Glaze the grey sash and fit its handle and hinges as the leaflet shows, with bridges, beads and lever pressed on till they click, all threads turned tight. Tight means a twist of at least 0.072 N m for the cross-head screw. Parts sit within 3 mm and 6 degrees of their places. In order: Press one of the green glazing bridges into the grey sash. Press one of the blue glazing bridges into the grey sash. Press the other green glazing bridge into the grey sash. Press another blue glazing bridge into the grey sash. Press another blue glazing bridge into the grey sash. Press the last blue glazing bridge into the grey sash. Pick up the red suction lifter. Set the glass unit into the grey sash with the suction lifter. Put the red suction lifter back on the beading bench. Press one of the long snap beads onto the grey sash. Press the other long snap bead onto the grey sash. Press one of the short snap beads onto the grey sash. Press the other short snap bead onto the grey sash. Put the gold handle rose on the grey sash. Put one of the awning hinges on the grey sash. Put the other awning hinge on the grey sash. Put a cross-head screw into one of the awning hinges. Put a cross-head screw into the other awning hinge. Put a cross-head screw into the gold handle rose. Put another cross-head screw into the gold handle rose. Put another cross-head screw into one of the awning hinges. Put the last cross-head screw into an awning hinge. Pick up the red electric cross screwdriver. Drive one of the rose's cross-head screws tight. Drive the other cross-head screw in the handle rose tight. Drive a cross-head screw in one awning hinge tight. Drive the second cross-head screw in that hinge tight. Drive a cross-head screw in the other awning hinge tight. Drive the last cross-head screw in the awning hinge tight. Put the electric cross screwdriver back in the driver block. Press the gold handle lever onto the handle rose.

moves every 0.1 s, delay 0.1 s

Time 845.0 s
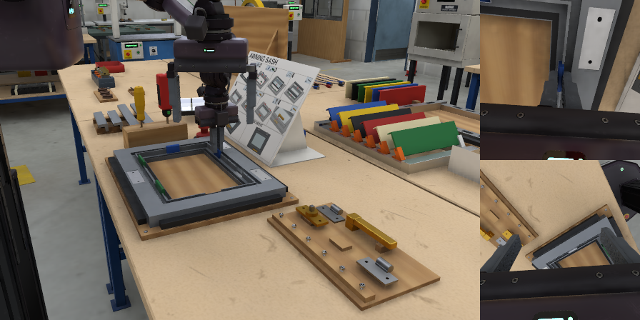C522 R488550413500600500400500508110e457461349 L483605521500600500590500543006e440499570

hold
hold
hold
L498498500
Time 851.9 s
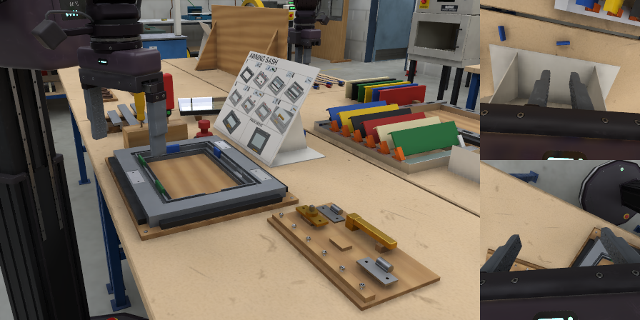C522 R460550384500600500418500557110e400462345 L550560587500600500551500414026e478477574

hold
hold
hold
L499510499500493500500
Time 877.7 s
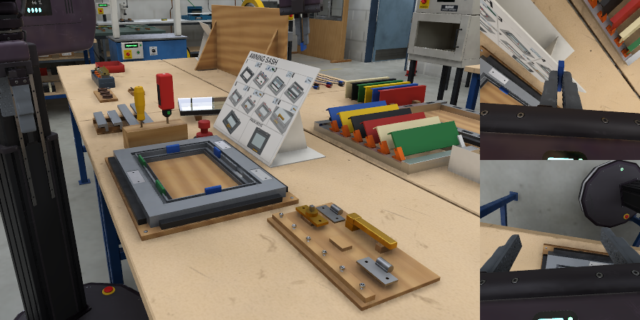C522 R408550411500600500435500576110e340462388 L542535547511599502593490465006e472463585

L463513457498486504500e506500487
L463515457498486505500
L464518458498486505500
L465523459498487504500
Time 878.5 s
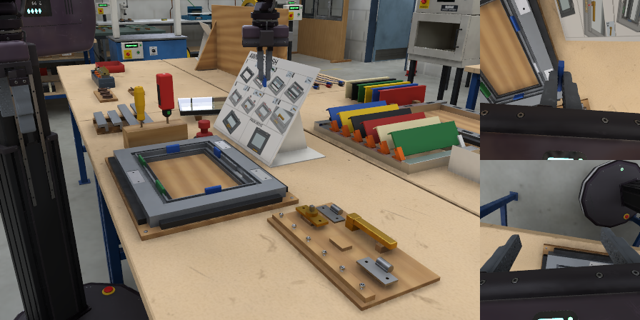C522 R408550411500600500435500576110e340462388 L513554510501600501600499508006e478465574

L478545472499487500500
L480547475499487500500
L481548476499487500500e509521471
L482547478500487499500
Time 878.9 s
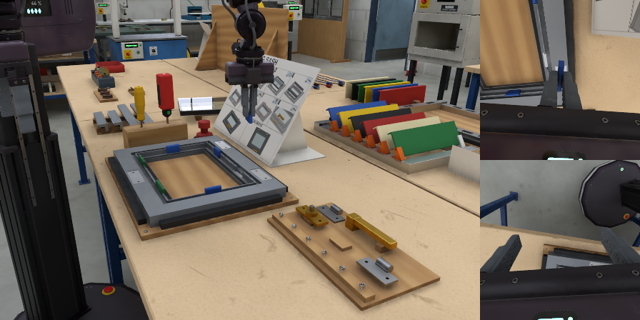C522 R408551411500600500435500576110e340462388 L504575498500600501596500528006e483474564

L485545481500489499500
L488542485499492500500
L493533493499495500500
L497522499
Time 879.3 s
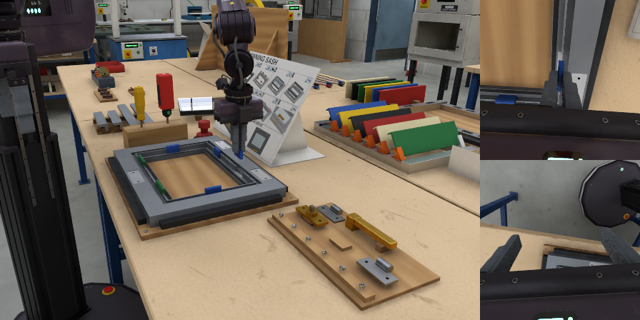C522 R408551411500600500435500576110e340462388 L498595490500600501591500542006e485484552

L500510502
L500502501
hold
L499499501
hold
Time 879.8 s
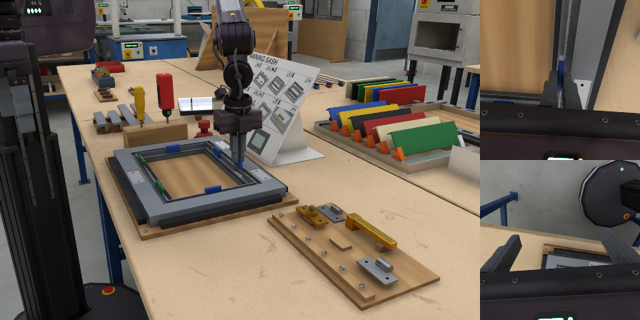C522 R408550411500600500435500576110e340462388 L498599489500600500590500543006e486488550

hold
L500500502
hold
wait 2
L500501502505500502500
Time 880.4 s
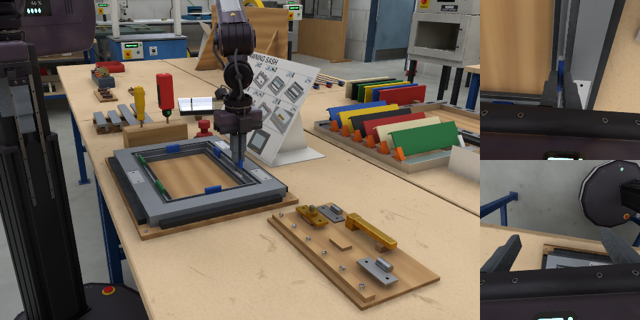C522 R408551411500600500435500576110e340462388 L498599490500600500590500543006e486488550

L501503501509500504500e499502470
L500504500507500503500
L500504500503500502500
L500502500501500501500
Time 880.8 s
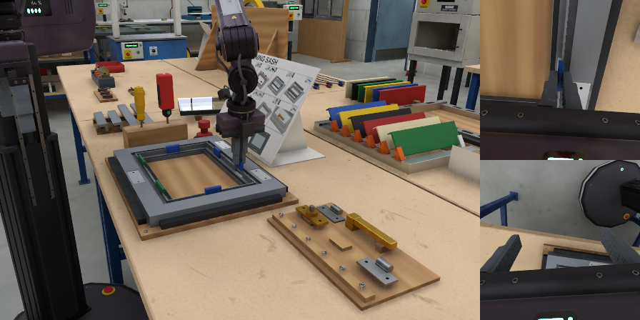C522 R408551411500600500435500576110e340462388 L499601490496599509590500543006e485489543

L500500499500500499500
L500501500496500497500
L499503501492500496500
L499505502492500497500
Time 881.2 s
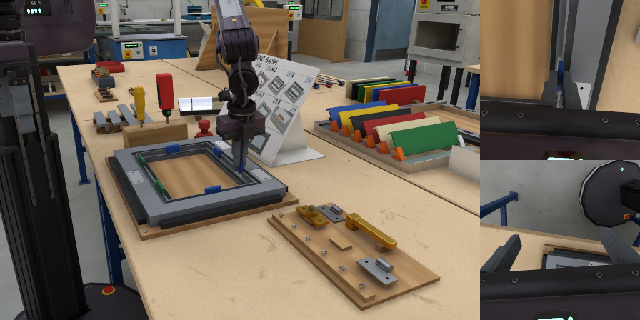C522 R408551411500600500435500576110e340462388 L499602489497600508590499543006e485489543

L499507502495500499500
L499507502
L499505502
L499504501500500499500
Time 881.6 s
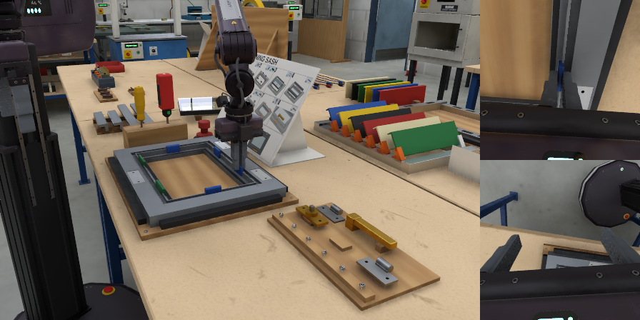C522 R408551411500600500435500576110e340462388 L498604490500600500590500543006e486491549

L499506501
L499508502
L499510502
hold
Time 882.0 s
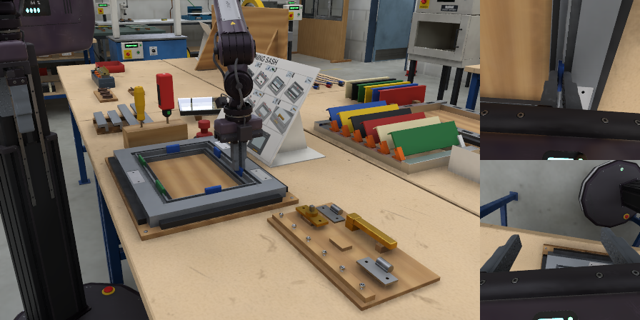C522 R408550411500600500435500576110e340462388 L498605490501600500590499543006e486491549

hold
L499507502
L499504502
L499501502
L499498502
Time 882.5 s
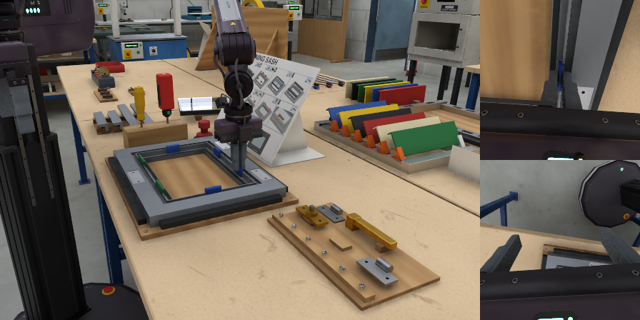C522 R408551411500600500435500576110e341462388 L498605490501600500590500543006e486491549

hold
hold
L499498502500500500540
L499498502501500500540
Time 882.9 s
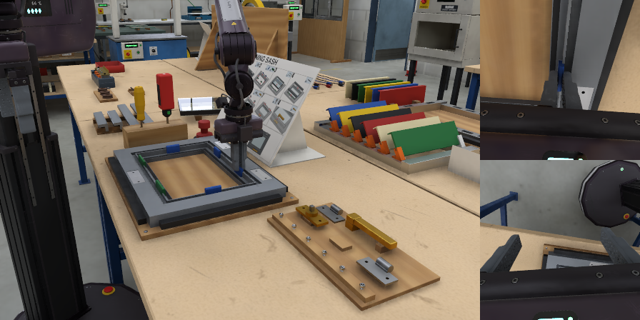C522 R408551411500600500435500576110e340462388 L498605490500600499590500543006e486491549

L499498501501500500540
L499498501500500500540
L499499501500500500533
hold
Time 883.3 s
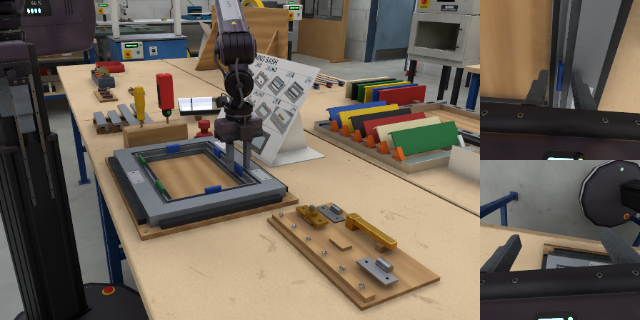C522 R408550411500600500435500576110e340462388 L498604490500600500590500543039e486491549

hold
hold
hold
hold
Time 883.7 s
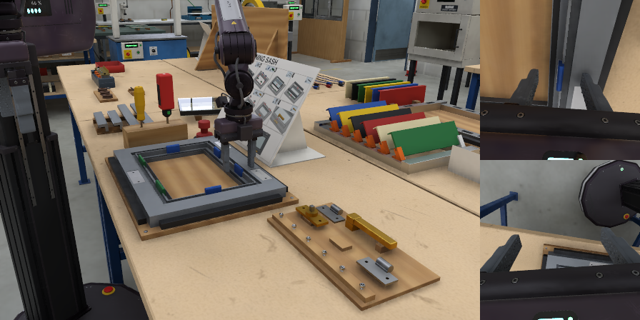C522 R408551411500600500435500576110e340462388 L498604490500600500590500543058e486491549

L500497501
L500487501e501492500
L499477502e500484503
L496474509500503500500e500483512
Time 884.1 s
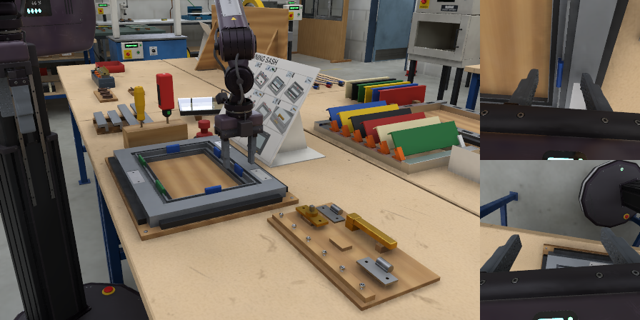C522 R408551411500600500435500576110e340462388 L499601490500600500590500543058e486489550

L493476517500506500500
L490484531500507500500
L487492544500508500500e494501545
L487495554500508500500e489511557
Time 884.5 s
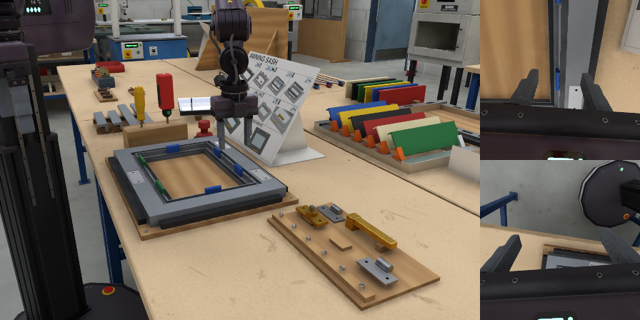C522 R408551411500600500435500576110e340462388 L495592500500600500594500535058e485483560

L489496561500509500500e482510562
L493497563500511500500e476507558
L497499563501512500500e470510557
L499500563501511500500
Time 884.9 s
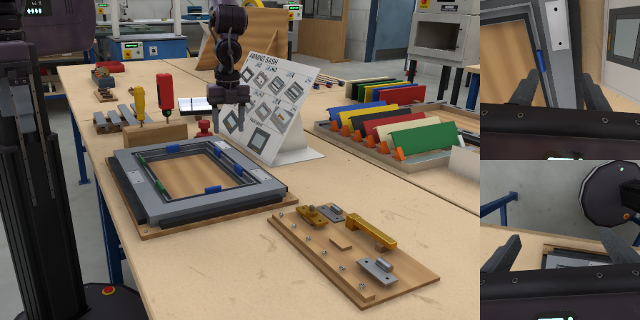C522 R408551412500600500435500576110e340462388 L491591527501600499598500520058e476486587

L498500564501511501500
L493500563500512500500
L485502560500512500500
L473503554501511500500
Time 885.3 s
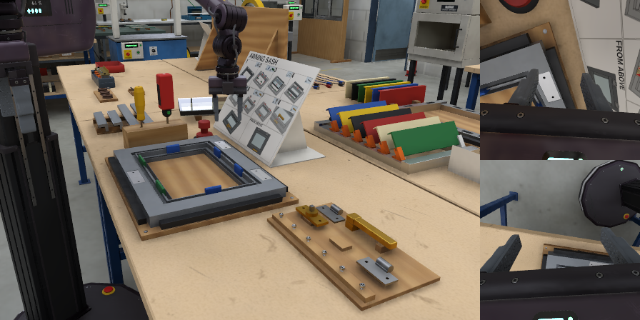C522 R408551411500600500435500576110e340462388 L489591555500600499600500502058e457491611

L463504548501510500500
L462503538500509500500
L466504528500508500500
L478507517500506500500
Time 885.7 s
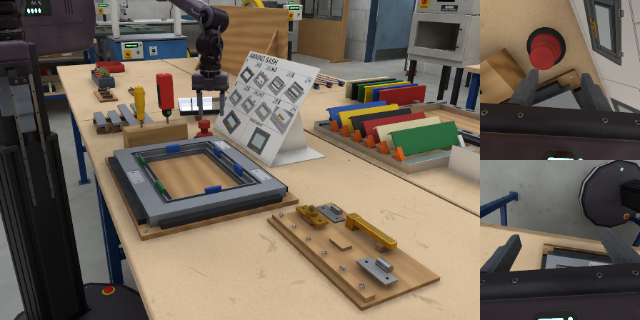C522 R408550412500600500435500576110e341462388 L474593574500600499599500487058e431494623

L489510508501504500500
L495507503
L498502501
hold
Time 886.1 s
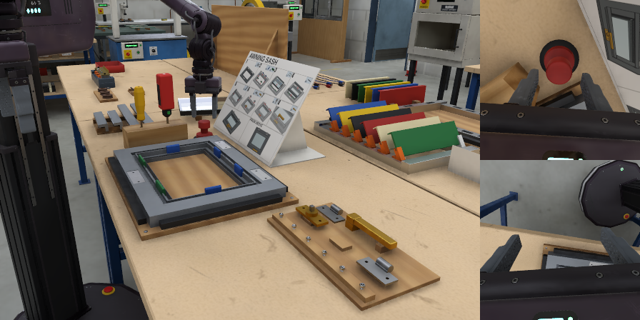C522 R408551411500600500435500576110e341462388 L470596578500600500598500482058e425492625

hold
hold
hold
L499500499
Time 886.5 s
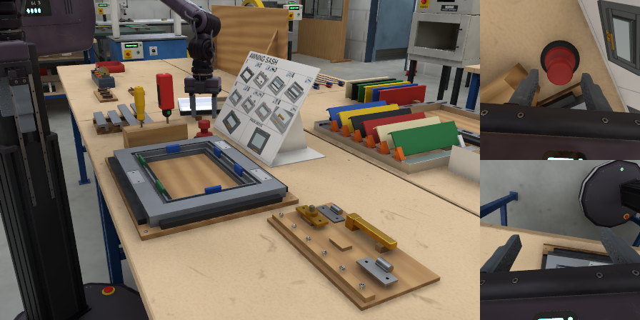C522 R408550412500600500435500576110e341462388 L469596578500600500598500482058e424492625

L499500498
hold
hold
hold
L498504500499500499500
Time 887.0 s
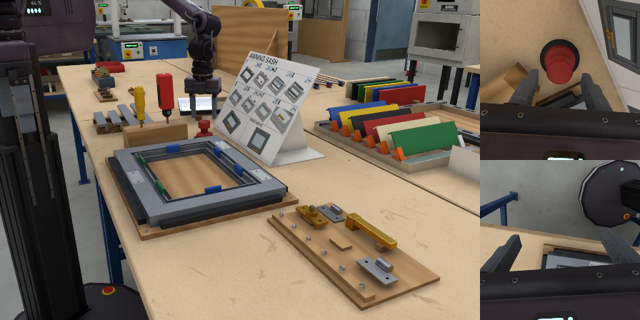C522 R408551411500600500435500576110e341462388 L470596577500600500598500482058e425492625

L498509501
L499509501
L499508500
L499511500
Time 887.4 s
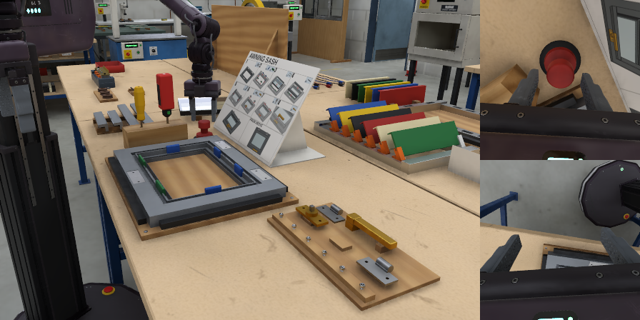C522 R408550412500600500435500576110e341462388 L469599578500600500598499482058e425492625

L499514500
L499515500e518494495
L499514500e520491495
L499508500
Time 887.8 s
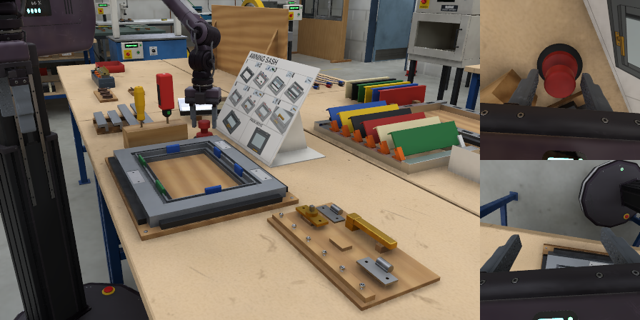C522 R408550411500600500435500576110e341462388 L469605578500600500598499482058e431491624

hold
hold
hold
L499499499500500500460
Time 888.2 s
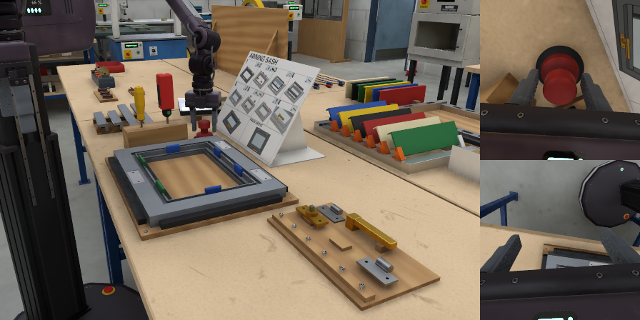C522 R408551411500600500435500576110e341462388 L469608578500600500598500482058e433490623

L499499499500500500460
L499499500500500500460
hold
L499499500500500500460
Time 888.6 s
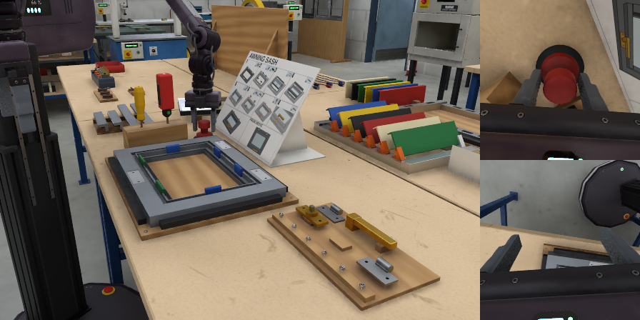C522 R408550411500600500435500576110e341462388 L469608577500600500598500482044e433490623

L499499500500500500490
L499496500500500500490
L499489500500500500490
L499478500
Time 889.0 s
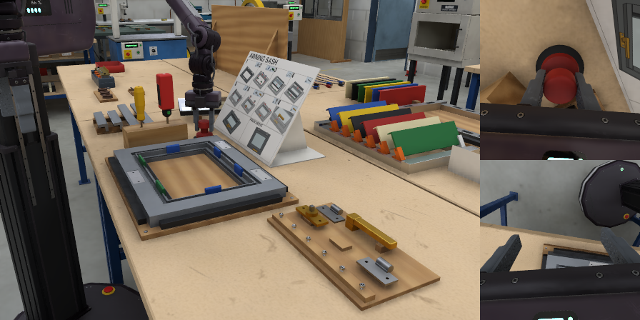C522 R408550412500600500435500576110e341462388 L470607577500600499598500482038e433490623

L499466499
L504457494
L514450487
L524449477
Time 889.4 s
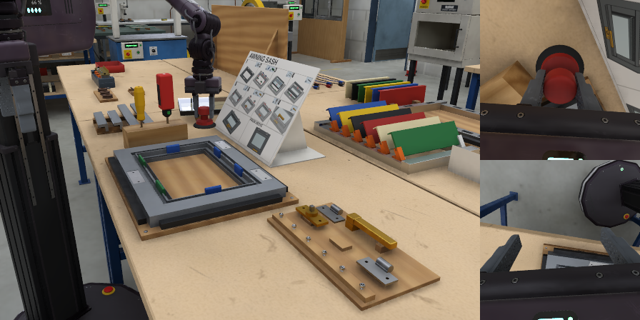C522 R408550412500600500435500576110e341462388 L470593576500600499598499482038e426488625

Re501500500 L531456466501500500500e543494487
L526469466e544491484
L511482474e528496488
L501487483e515499493
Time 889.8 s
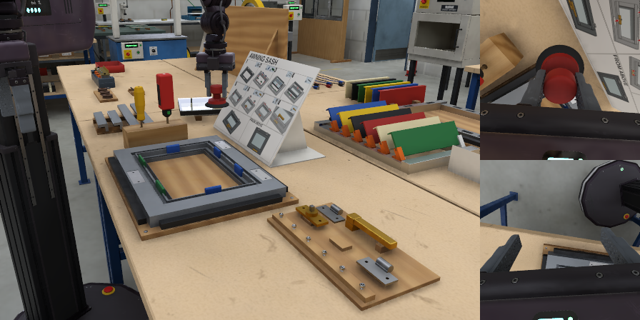C522 R408551411500600500435500576110e341462388 L482575564500600500598500482038e440486621

L497489487e511500495
L498489486e513501494
L498490485e514501492
L500490486e513498492
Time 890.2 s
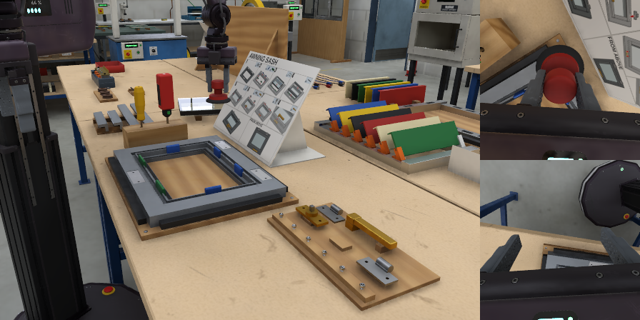C522 R408550412500600500435500576110e340462388 L483570557501600500598499482038e445486618

Re502499500 L500490486e513495492
L498491487e511493492
L495492489e509494494
L494492489e509496493
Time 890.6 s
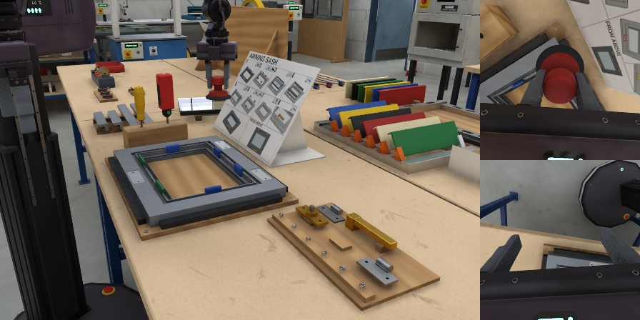C522 R408551411500600500435500576110e341462388 L483566551500600500598500482038e450484615

L495492489e509495493
L496492489e510496492
L496492489e510497492
L496492489e509496493
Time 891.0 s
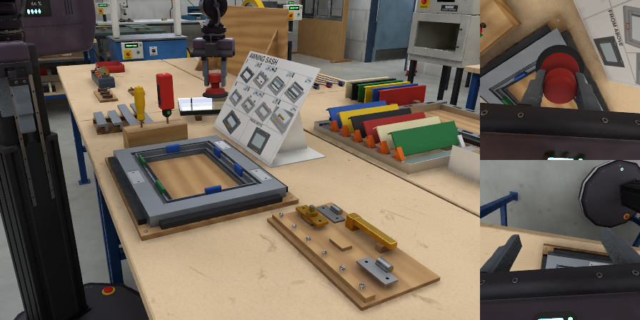C522 R408550412500600500435500576110e340462388 L481563546500600500598500482038e454481612

L495493489e508495494
L495492490
L495489486
L493481473
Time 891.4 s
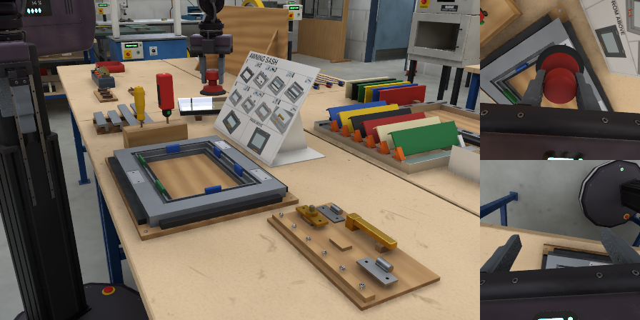C522 R408551411500600500435500576110e341462388 L480560541500600500598500482038e457478609

L491476460
L493474452
L496473449
L499477458
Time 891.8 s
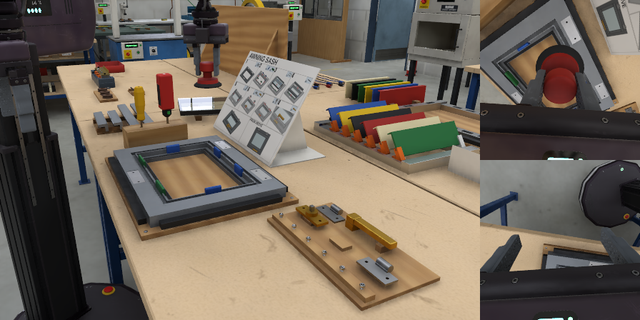C522 R408550411500600500435500576110e341462388 L477551525501600501598499482038e463455593

L500484472
L500490486
L500496497499500500500
hold
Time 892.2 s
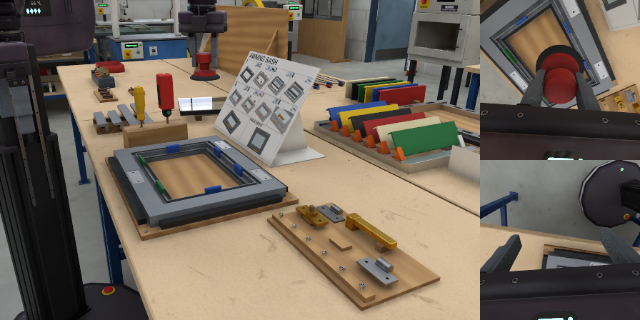C522 R408551411500600500435500576110e340462388 L477544511500600500598500482038e465447580

hold
hold
hold
hold
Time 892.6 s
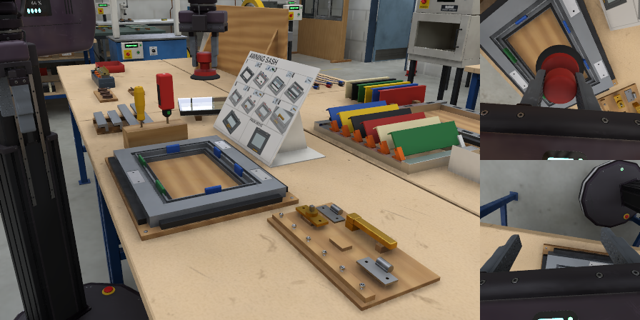C522 R408550411500600500435500576110e340462388 L477544511500600500598500482038e465447581

L500498502
hold
hold
hold
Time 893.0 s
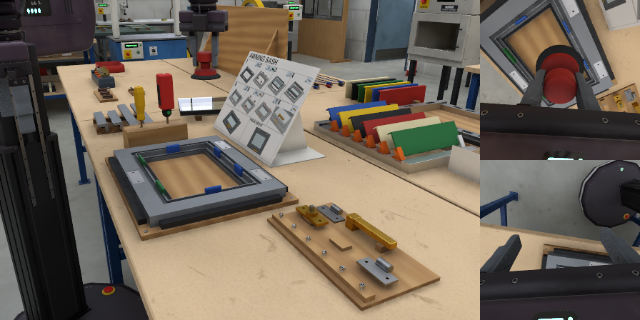C522 R408551411500600500435500576110e340462388 L477543511500600500598500482038e465447581

hold
B500500503
B501500510
B501501520
L500500501 B502502529
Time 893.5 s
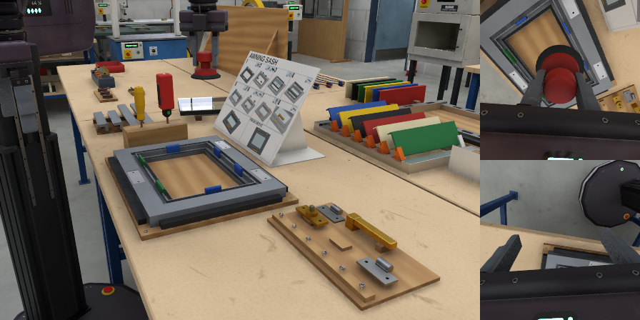C522 R409551412500600500434500575110e342462388 L477543513500600500599500483038e464447582

B503502537
B503502545
B503502553
B504503559
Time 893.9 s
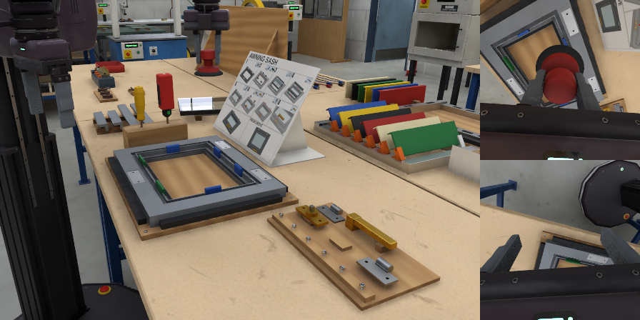C522 R422551417500600500426500567110e358462386 L479544525500600500600500494038e458447593

B505503564
B505503570
B505503574
B505504576
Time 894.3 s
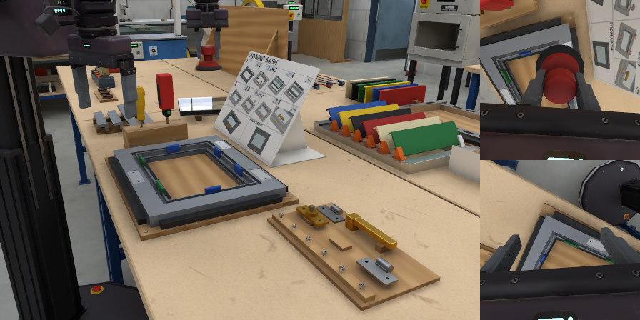C522 R443551431500600500414500551110e386462388 L476544548500600500599500514038e442447610

B505504578
B505504579
B505504579
B505504577
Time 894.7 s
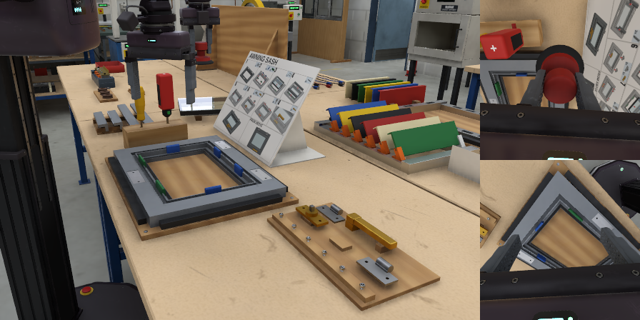C522 R463551453500600500404500529110e418462397 L468544574500600500593500538038e420447626

B505503574
B505503571
B505503567
B504503561
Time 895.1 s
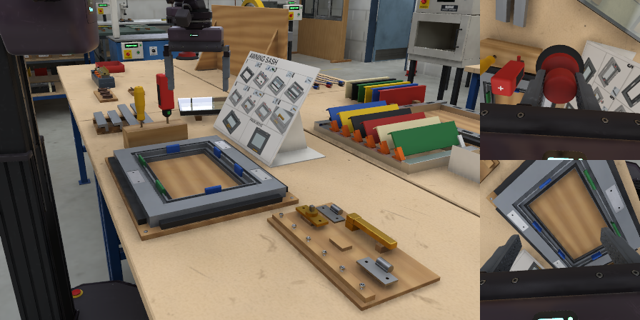C522 R478551477500600500400500506110e447462413 L454544597500600500581500558038e395447636

B504503554
B503502546
B503502539
B502501531
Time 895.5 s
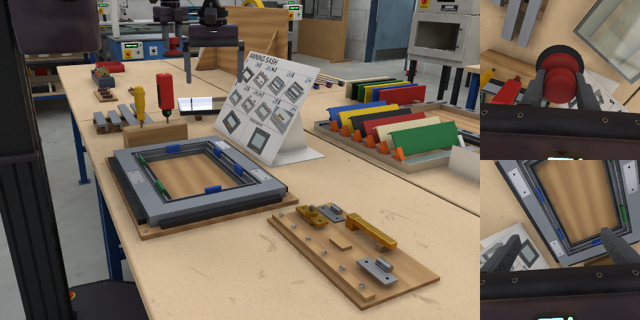C522 R484550498500600500401500489110e465462428 L441544611500600500570500571038e376447640

B502501522
B501500513
hold
hold
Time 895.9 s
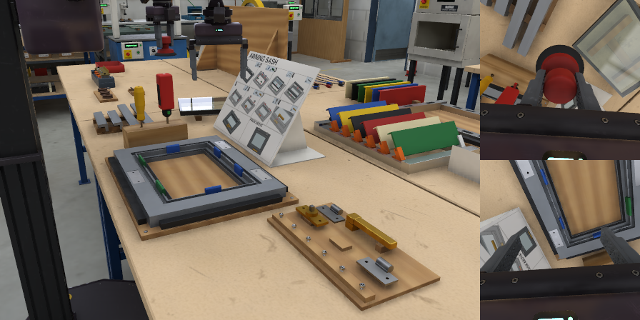C522 R486550506500600500402500482110e472462436 L434544617500600500565500576038e368447640

L490505504 B500500500
L480513511
L469520519
L461525525500501500500
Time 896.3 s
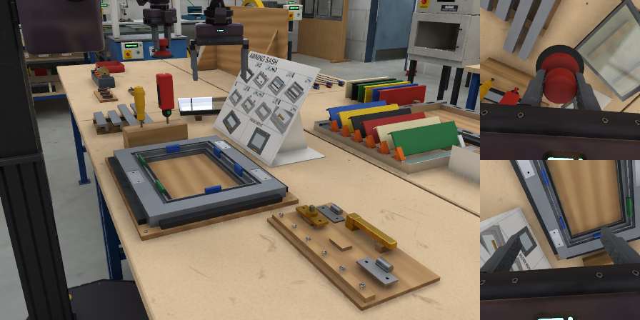C522 R487551506500600500402500481110e472462436 L430547619500600500565500576038e364449642

L458527525
L459527524
L467522518501501500500e462549504
L476515512e475527498
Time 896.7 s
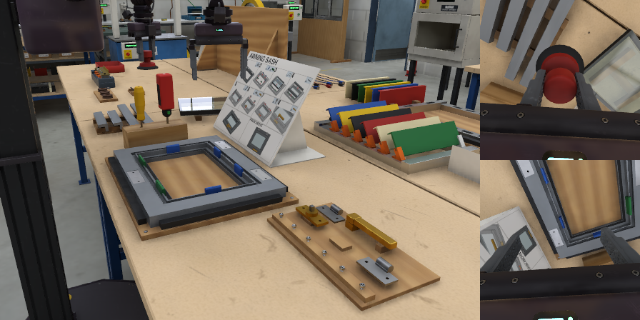C522 R486550507500600500402500481110e472462436 L413559630501600499565500576038e344468647

L481511510
L482510510501501501500
L481511509
L477515513
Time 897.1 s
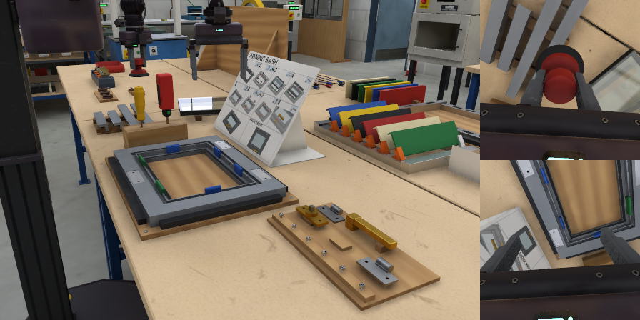C522 R486551506500600500402500481110e473462436 L404565635500600500567500575038e336471645

L473520518
L483523521500501499500
L500523523
L518518518500501500500
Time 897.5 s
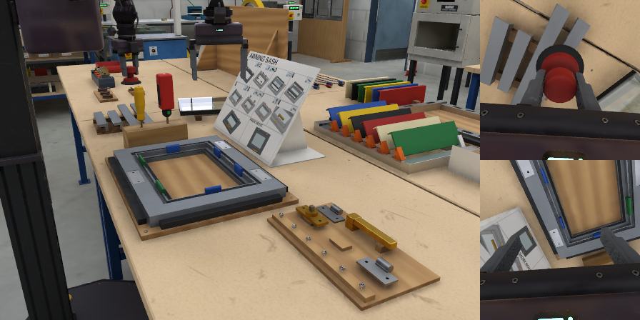C522 R486550506500600500402500481110e473462436 L395574642500600500567500574038e333463641

L532510510
L532503505
L522500501
L514499499e510540503
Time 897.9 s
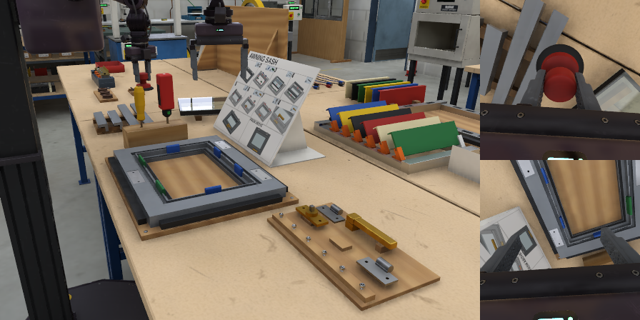C522 R487551507500600500402500481110e473462436 L407580649500600500568500573038e337486647

L512499499501501500500e512525503
L514498500e515515504
L514499500e517507505
L515500500e517503505
